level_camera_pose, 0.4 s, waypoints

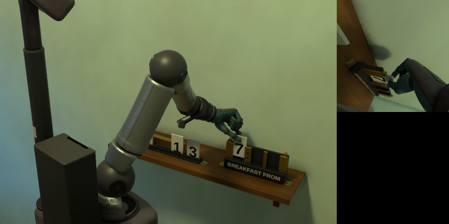R 252 806 1508, 67 66 -35, 49 -4 87, 0, tips 15 38 124, 16 54 125, 6 45 63, -10 42 56, -22 41 51. Camera 935, 0 43 90, 100 0 0
R563702627567566465549496587000t500500500i500500500m500500500r500500500l500500500

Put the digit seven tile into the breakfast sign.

R563704627567566465549496587000t500508497i501492497l501499501
